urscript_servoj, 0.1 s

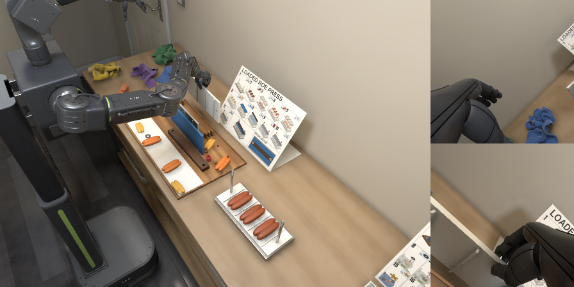R joints 75 6 -82 61 42 -68 61, 662 21 192, 0 0 -100, 100 0 0, 2, tips 13 31 104, 20 45 105, 5 45 105, -9 36 47, -18 35 43. L joints 136 79 -113 113 83 -65 32, 512 347 452, 20 -2 -98, -98 9 -20, 81, tips 13 10 103, 18 -89 104, 3 -90 105, -11 -90 102, -24 -88 86. Torso joints 861. Base. Camera 11 -1053 1082, 39 58 -71, 83 -56 0
servoj([1.3140, 0.1045, -1.4340, 1.0702, 0.7341, -1.1906, 1.0731]) # right
rq_move(250) # right
set_thumb([0.013, 0.031, 0.104]) # right
set_index([0.020, 0.045, 0.105]) # right
set_middle([0.005, 0.045, 0.105]) # right
set_ring([-0.009, 0.036, 0.047]) # right
set_little([-0.018, 0.035, 0.043]) # right
servoj([2.3760, 1.3771, -1.9744, 1.9764, 1.4448, -1.1263, 0.5500]) # left
rq_move(0) # left
set_thumb([0.013, 0.010, 0.103]) # left
set_index([0.018, -0.089, 0.104]) # left
set_middle([0.003, -0.090, 0.105]) # left
set_ring([-0.011, -0.090, 0.102]) # left
set_little([-0.024, -0.088, 0.086]) # left
set_torso([0.861])
set_base([0.000, 0.000, 0.0000])

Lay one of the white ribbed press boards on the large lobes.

servoj([1.3163, 0.1193, -1.4349, 1.1106, 0.7268, -1.2087, 1.0923]) # right
rq_move(255) # right
set_thumb([0.019, 0.068, 0.080]) # right
set_index([0.015, 0.026, 0.095]) # right
set_middle([0.003, 0.025, 0.093]) # right
servoj([2.3868, 1.3941, -1.9687, 1.9959, 1.4436, -1.1394, 0.5521]) # left
set_base([-0.012, 0.000, 0.0001])
